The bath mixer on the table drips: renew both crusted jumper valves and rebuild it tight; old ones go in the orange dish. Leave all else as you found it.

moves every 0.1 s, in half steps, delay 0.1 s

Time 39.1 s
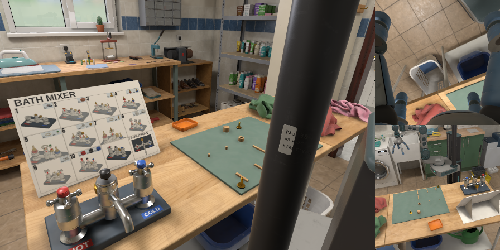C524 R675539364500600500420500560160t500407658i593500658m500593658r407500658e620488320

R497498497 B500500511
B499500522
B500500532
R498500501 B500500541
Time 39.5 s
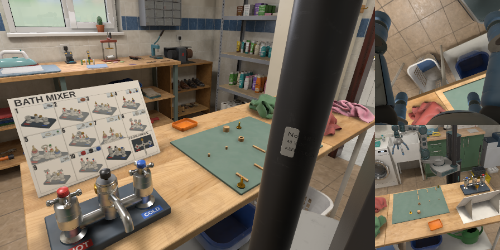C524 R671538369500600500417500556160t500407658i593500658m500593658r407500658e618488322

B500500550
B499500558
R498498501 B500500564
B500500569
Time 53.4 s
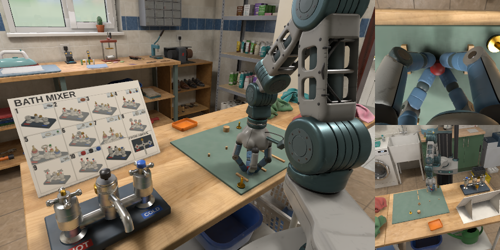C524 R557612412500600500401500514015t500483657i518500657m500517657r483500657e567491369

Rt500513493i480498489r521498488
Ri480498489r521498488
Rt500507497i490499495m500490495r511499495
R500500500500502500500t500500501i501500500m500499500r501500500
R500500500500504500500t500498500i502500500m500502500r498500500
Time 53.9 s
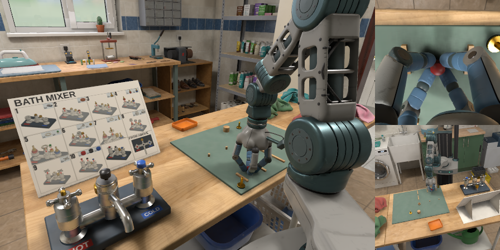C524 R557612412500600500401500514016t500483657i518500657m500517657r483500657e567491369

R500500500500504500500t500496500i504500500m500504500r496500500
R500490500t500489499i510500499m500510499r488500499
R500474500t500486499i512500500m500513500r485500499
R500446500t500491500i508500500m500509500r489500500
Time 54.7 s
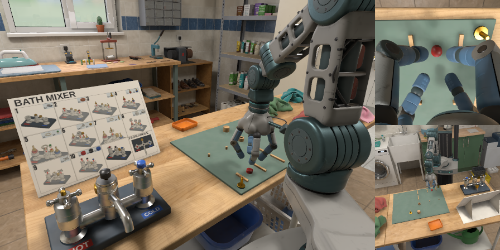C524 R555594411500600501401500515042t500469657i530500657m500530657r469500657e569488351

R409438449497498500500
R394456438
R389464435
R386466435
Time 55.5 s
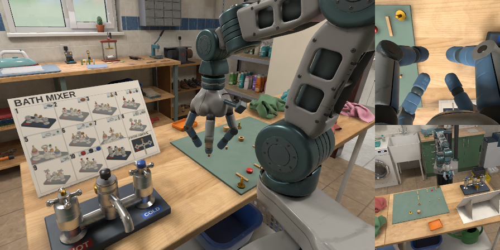C524 R515576389500600500401500514042t500469657i530500657m500530657r470500657e562489338

R389474435
R386480435
R386488435
R384494433
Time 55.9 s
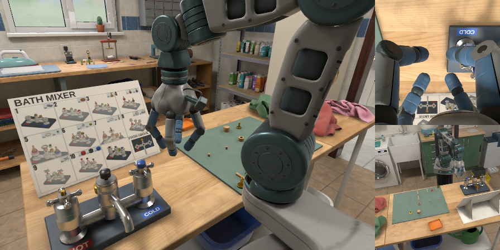C524 R489570373500600500401500514042t500469657i530500657m500530657r470500657e547488338

R386498435
R386500435
R386500435
R387500433
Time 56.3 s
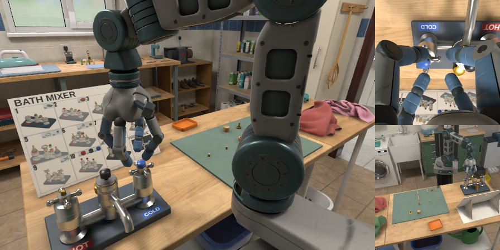C524 R468569361501600500401501514042t500469657i530500657m500530657r470500657e534488337

R390502437
R401510443
R418522454
R443538470
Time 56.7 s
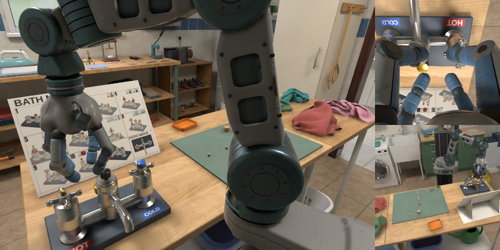C524 R443570347501600500401501514042t500469657i530500657m500530657r470500657e511492333

R470552486
R490556498
R501546502
R503530503
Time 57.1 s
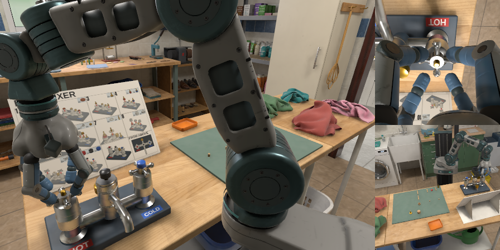C524 R437581344500600500401500514042t500469657i530500657m500530657r470500657e505494333

R501514502
hold
hold
hold
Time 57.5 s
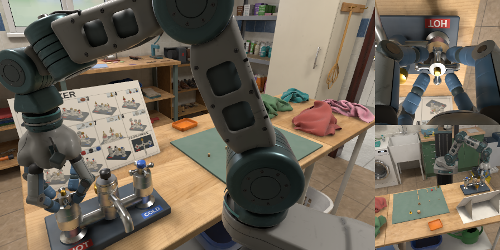C524 R438583344500600500401500514042t500469657i530500657m500530657r470500657e505494333

Rt500504500i496500500m500496500r504500500
hold
Rt500504500i496500500r505500500
Rt500504500i496500500m500496500r505500500
Rt500504500i496500500m500496500r505500500
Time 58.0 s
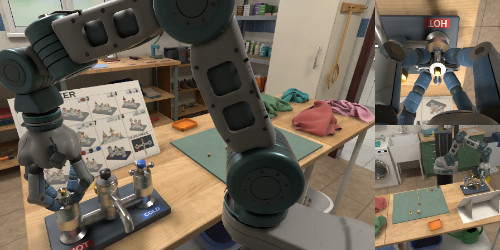C524 R438583344500600500401500514034t500473657i527500657m500527657r474500657e505494333

Rt500504500i496500500r505500500
Rt500504500i496500500m500496500r505500500
Rt500504500i496500500m500496500r505500500
Rt500504500i496500500m500496500r505500500
Rt500505500i496500500m500496500r499500500
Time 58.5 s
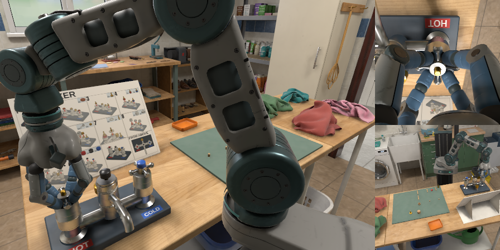C524 R438583344500600500401500514023t500479657i521500657m500521657r480500658e505494333

Rt500501500i499500500m500499500r502500499
Rt500504498i493500497m500493497r509500496
R500500500t500508496i487500494m500488494r515500493
Ri487500493
Rt500507496
Ri488500494
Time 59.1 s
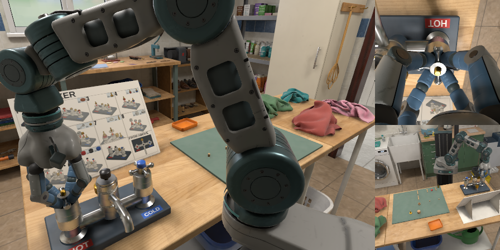C524 R438583344500600500401500514019t500481657i520500657m500520657r482500657e505494333

hold
hold
R500480500
R501458502
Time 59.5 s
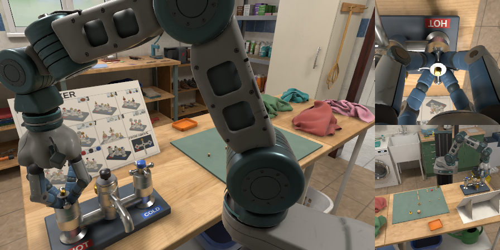C524 R438583344500600500401500514019t500481657i520500657m500520657r482500657e505494333

R504442505
R512440514
R529450543t500507497m500488494
R553468573t500508496i486500493m500486493r515500492
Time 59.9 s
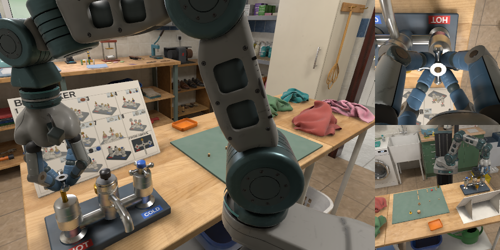C524 R440571347500600500401500514019t500481657i520500657m500520657r482500657e510492334

R569484599t500510496i484500492m500484492r517500492
R578494609t500510495i483500491m500483491r518500490
R581498612r518500491
R582500614
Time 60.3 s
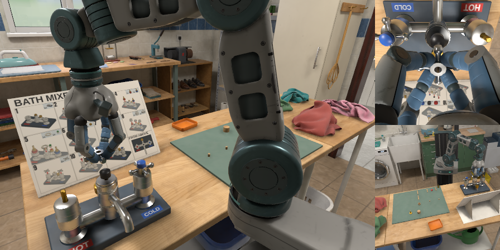C524 R454569366499600500401499514019t500481657i520500657m500519657r482500657e519490340

R581500615
R581504615
R582510614
R582518614
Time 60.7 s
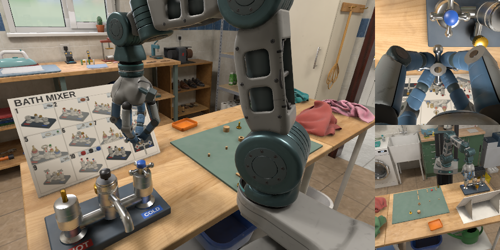C524 R473570393500600499401500514019t500482656i520500657m500519657r482500657e530490351

R579526614
R578532612
R578536609
R578536609
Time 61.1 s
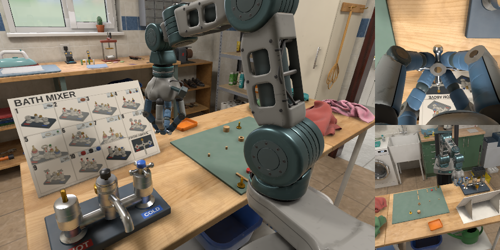C524 R489576416500600499401500514019t500482656i520500657m500519657r482500657e534492363

R580536611
R580538611
R577546608
R571556600
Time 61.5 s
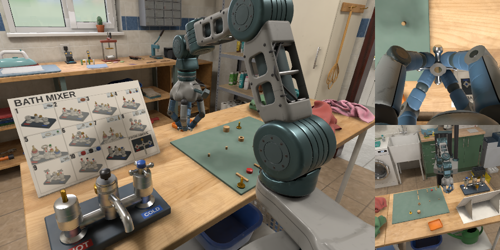C524 R504583436500600499401500514019t500482656i520500657m500519657r482500657e537496375

R554576578
R536594551
R514594522
R502584506
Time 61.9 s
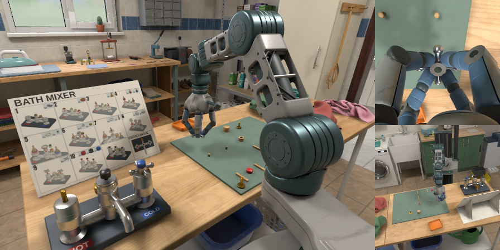C524 R514600451500600499401500514019t500482656i519500657m500519657r482500657e540505389

R497562497
R497542497
R497520500
hold
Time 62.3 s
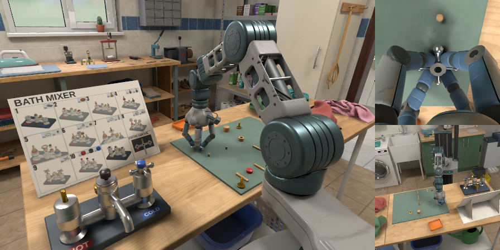C524 R514612451500600499401500514019t500482656i519500657m500519657r482500657e538510394

hold
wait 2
R500500500500498500500t500505498i491500496m500491496r509500496
R500500500500496500500t500501500i501500500m500500499r501500500
R500498500t500498500i502500500m500502500r498500500
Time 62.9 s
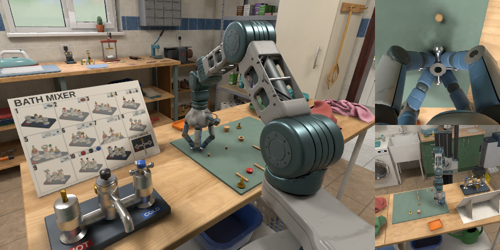C524 R514612451500600500401500513019t500481657i520500657m500519657r482500657e538510394

R500494500500498500500t500496500i504500500m500504500r496500500
R502480499t500489500i510500500m500510500r488500499
R502460499t500477500i521500500m500521500r477500499
R499432496500502500500t500482500i518500500m500518500r481500500
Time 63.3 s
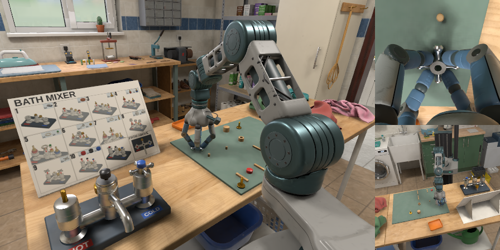C524 R514609451500600500401500511033t500474657i526500657m500526657r475500657e539508392

R492408491500504500500t500489500i512500500m500512500
R478398471
R463404448500502500500
R443426422
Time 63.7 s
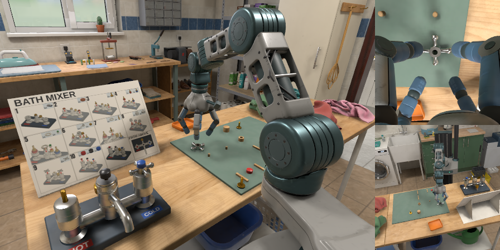C524 R511591447499600501401499513063t500459657i541500657m500541657r459500657e540500383

R432448403
R424460394
R423464392
R424464394
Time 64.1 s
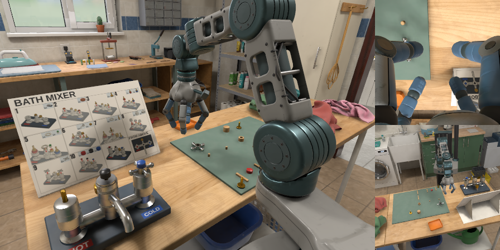C524 R497580427500600501401499514063t500459657i541500657m500541657r459500657e536493368

R424464394
R424464394
R423468392
R423474392
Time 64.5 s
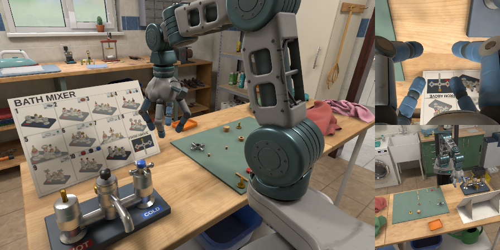C524 R481572405500600501401500514063t500459657i541500657m500541657r459500657e532490355

R423482392
R424490391
R422496391
R422498391
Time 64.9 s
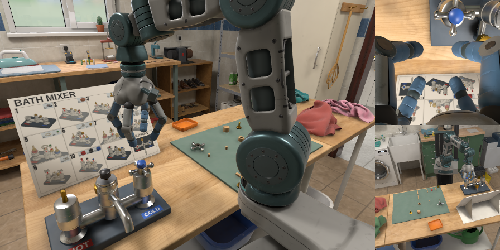C524 R467569385500600501401500514063t500459657i541500657m500541657r459500657e528490348

R422498391
R423500389
R424502394
R432508403
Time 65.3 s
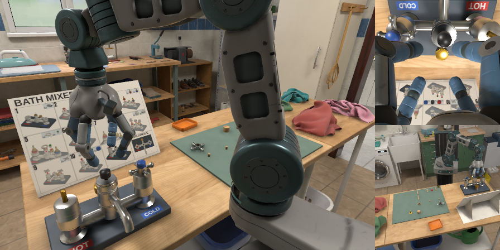C524 R449569360500600500401500514063t500459657i541500657m500541657r459500657e516491338

R441518416
R459538443
R477554470
R494568490
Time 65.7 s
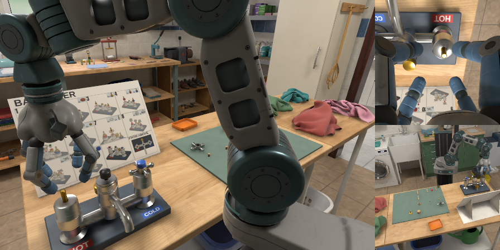C524 R439573345500600501401500514063t500459657i541500657m500541657r459500657e508493334

R500572497
R500562500
R501542502
R501522502
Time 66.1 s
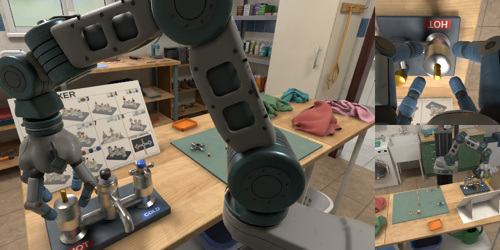C524 R438588344500600500401500514063t500459657i541500657m500541657r459500657e503495334

hold
hold
hold
Rt500504500i495500500m500496500r505500500
hold
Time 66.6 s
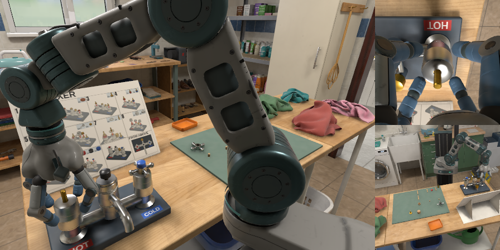C524 R438590344500600500401500514062t500459657i541500657m500541657r459500657e503495334

Rt500504500
Rt500504500i495500500m500496500r505500500
Rt500504500i495500500m500496500r505500500
Rt500504500
Rt500504500i495500500m500496500r505500500
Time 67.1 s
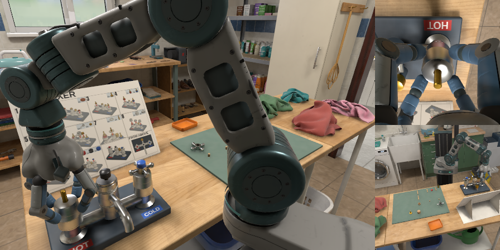C524 R438590344500600500401500514051t500466657i534500657m500535657r466500657e503495334

Rt500504500i495500500m500496500r505500500
Rt500504500i501500500r499500500
Rt500501500i498500499m500499500r502500499
Rt500504498i491500496m500493497r509500496
Rt500509497i483500494m500486495r517500494
Rt500512495i480500492m500482493r520500492
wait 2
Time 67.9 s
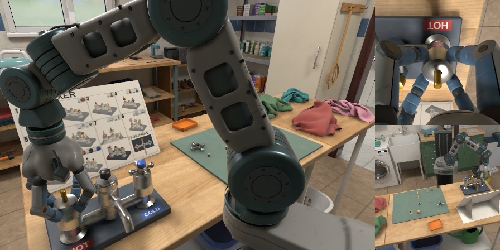C524 R438590344500600500401500514043t500469657i531500657m500532657r469500657e503495334

Rt500510496
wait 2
R500480500
R500460500
R502442499
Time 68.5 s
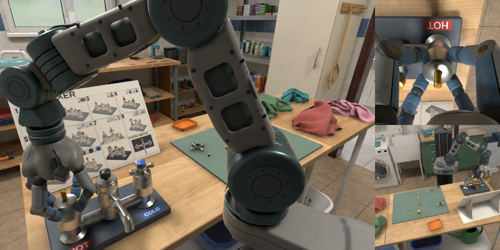C524 R438587344500600500401500514043t500470657i531500657m500532657r469500657e505494334

R501436502
R501432502
R507434505
R525442520e527488498
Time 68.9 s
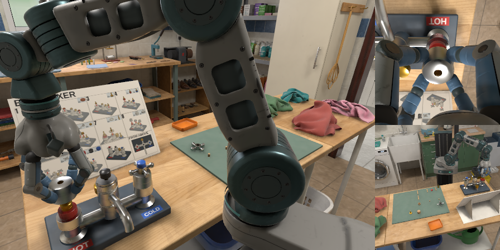C524 R438576344499600500401499514043t500470657i531500657m500532657r469500657e507493333

R551456541
R580474563
R600490580
R610498588
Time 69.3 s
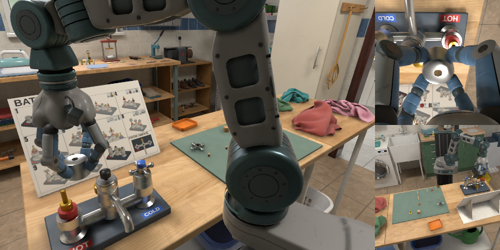C524 R447566351499600500401499514043t500470657i531500657m500532657r469500657e517490335

R610500588
R610498588
R610500588
R610504588
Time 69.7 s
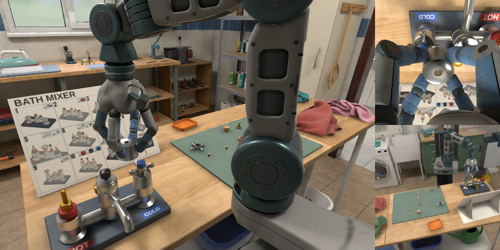C524 R470566370499600500401499514043t500470657i531500657m500532657r469500657e535488339

R610512588
R608520586
R607530585
R606536583
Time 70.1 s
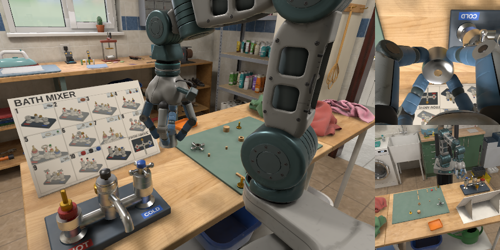C524 R493569388499600500401499514043t500470657i531500657m500532657r469500657e548488343

R606540583
R606540586
R604542584
R602548581
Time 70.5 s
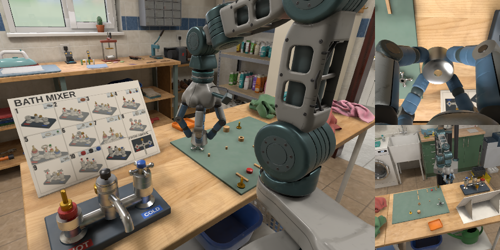C524 R518578407499600500401499514043t500470657i531500657m500532657r469500657e555488352

R597556575
R574576558
R547594539i482501493m500482493r518501493
R521596519
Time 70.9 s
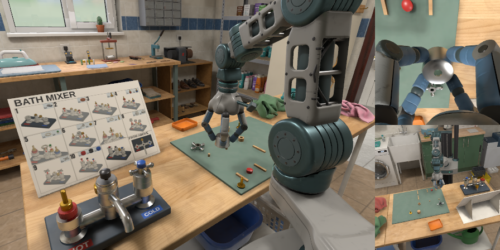C524 R534589420499600499401499514043t500470657i531500657m500532657r469500657e558489362

R505584506
R497562500
R496542498
R497520500
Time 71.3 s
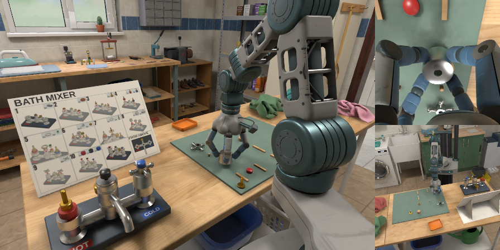C524 R537607423500600500401500514043t500470657i531500657m500532657r469500657e555493373

R499506498
hold
hold
hold
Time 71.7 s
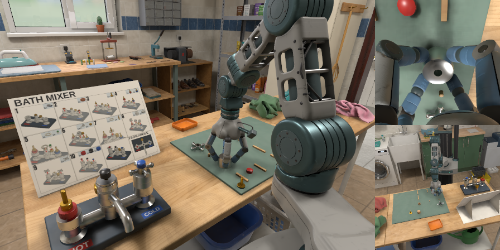C524 R537609422500600500401500514043t500470657i531500657m500532657r469500657e555493374

R500500500500502500500t500505498i491501497m500491497r509501497
R500500500500504500500t500501500i501500500m500501500r501500500
R500500500500504500500t500498500i502500500m500502500r498500500
R500496500t500496500i504500500m500504500r496500500
R500482500t500495500i504500500m500504500r495500500
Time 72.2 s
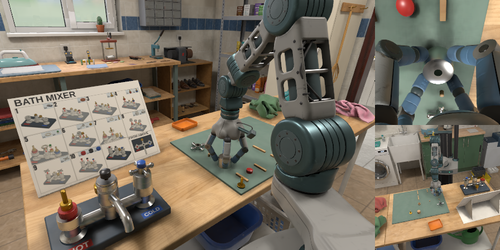C524 R537609423500600500401500516046t500469657i533500657m500534657r468500657e555493374

R500462500
R496434495500502500500t500497500i503500500r497500500
R487412490500508500500t500498500r498500500
R467406473499524498500m500501500
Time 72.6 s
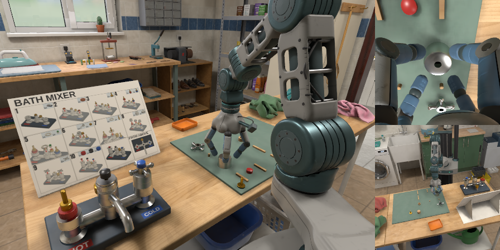C524 R536599422500600501401499517055t500463657i537500657m500537657r463500657e557490366

R447412456499540498500i501500500r499500500
R422432440499558498500r499500500
R409450428498572501500t500499500
R401460422498578501500
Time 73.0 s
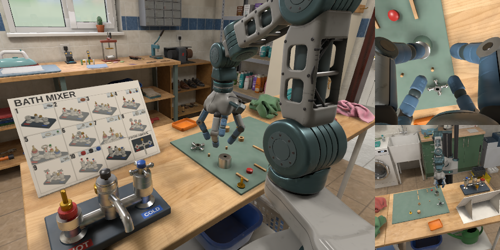C524 R524583412500600501412500548057t500462657i538500657m500538657r462500657e553488352

R401462422498578501500
R401462422497578500500
R401462422497578500500
R401464422500578500500
